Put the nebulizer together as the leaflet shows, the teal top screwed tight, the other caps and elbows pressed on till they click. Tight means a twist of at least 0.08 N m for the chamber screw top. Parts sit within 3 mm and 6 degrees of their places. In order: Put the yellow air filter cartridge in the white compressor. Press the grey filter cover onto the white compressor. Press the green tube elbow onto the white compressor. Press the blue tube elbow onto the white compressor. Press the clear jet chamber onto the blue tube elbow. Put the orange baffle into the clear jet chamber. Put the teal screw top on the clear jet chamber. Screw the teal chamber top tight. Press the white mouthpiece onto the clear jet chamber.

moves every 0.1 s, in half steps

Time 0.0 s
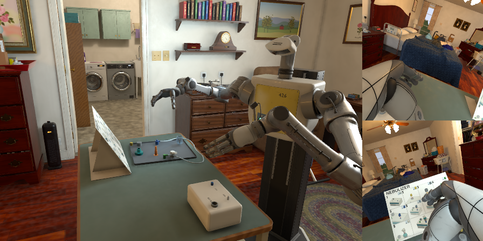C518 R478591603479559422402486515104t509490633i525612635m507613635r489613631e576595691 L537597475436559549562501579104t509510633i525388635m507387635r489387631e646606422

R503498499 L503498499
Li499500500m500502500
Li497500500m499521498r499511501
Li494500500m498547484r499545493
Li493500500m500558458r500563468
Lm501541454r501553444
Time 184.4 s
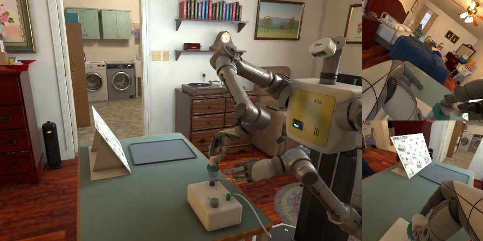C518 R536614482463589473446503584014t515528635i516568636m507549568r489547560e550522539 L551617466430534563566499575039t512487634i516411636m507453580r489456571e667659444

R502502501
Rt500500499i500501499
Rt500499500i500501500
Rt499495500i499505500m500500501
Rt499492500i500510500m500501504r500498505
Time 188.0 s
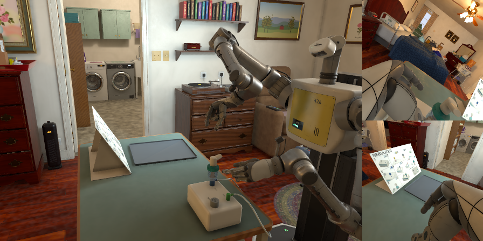C518 R537591516464589473446504584027t514521634i516581636m507547580r489543571e553503577 L551617467430534562566499575039t512487634i516411636m507453580r489456571e667659444

hold
hold
hold
hold
hold
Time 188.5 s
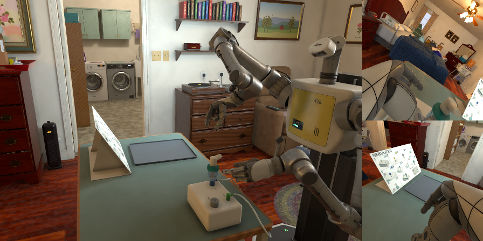C518 R537591516464589473446504584027t514521634i516581636m507547580r489543571e552503577 L551617466430534562566499575039t512487634i516411636m507453580r489456571e667659444

done
